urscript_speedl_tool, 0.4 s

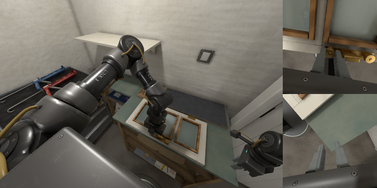R 415 510 94, 0 100 0, 79 0 62, 22. L 72 574 261, 0 100 0, 84 0 -55, 20. Base. Head 29 43. Camera 621, 0 68 73, 100 0 0

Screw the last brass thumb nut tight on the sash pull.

speedl(in_tool([0.000, 0.000, 0.000, 0.00, 0.00, 0.00]), a=5) # right
rq_move(205) # right
speedl(in_tool([0.000, 0.000, -0.002, 0.00, 0.00, 0.00]), a=5) # left
rq_move(175) # left
set_base([0.000, 0.000, 0.000])
set_head([0.00, 0.00])
